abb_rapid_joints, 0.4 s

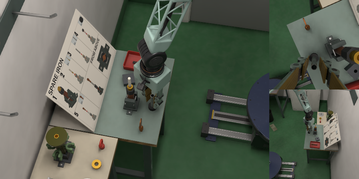R joints -31 59 103 0 17 -28, 689 388 65, 0 0 -100, 85 -52 0, 36. Torso joints 239. Camera 502 1275 1675, 14 -49 -86, -98 -21 -4
MoveAbsJ [-30.5,59.3,103.4,-0.2,17.2,-27.9], vmax, fine, tool0;
g_MoveTo 36.5;
Set_torso [238.8];

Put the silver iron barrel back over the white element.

MoveAbsJ [-30.5,59.3,103.4,-0.2,17.3,-27.9], vmax, fine, tool0;
g_MoveTo 8.5;
